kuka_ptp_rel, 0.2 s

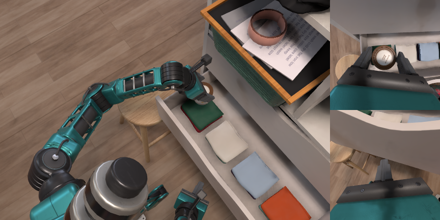R joints 47 32 -91 128 2 -76 -109, 372 -3 693, 66 35 -67, 47 -88 0, 0. L joints 51 38 -31 102 -132 94 21, 565 233 842, 52 -12 -84, -23 -97 0, 71. Torso joints 39. Camera 245 -85 1721, 17 35 -92, 82 -57 -6

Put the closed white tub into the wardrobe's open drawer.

R: GRIP(0.3)
L: PTP_REL {A1 -4.17, A2 -0.15, A3 -1.52, A4 -1.65, A5 -3.49, A6 -5.72, A7 0.31}
L: GRIP(60.7)
